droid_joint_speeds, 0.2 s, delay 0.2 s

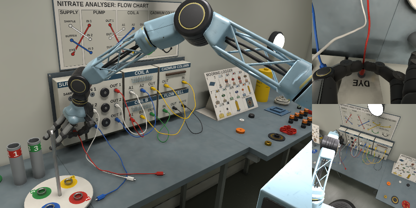R joints -4 62 27 68 -44 43 -43, 948 265 112, 31 -1 -95, 4 100 0, 0, tips 0 -15 158, 30 116 164, 0 8 160, -30 119 162. Torso joints 521. Base. Camera 13 701 652, 67 -65 -37, -69 -73 3

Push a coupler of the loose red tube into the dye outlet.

[0.00, 0.05, 0.02, -0.12, 0.02, 0.06, -0.06, 1.00, 0.000, 0.007, -0.003, 0.000, 0.000, 0.000, 0.000, -0.011, -0.006, 0.000, 0.000, 0.000, 0.000, -0.002, 0.000, 0.00]
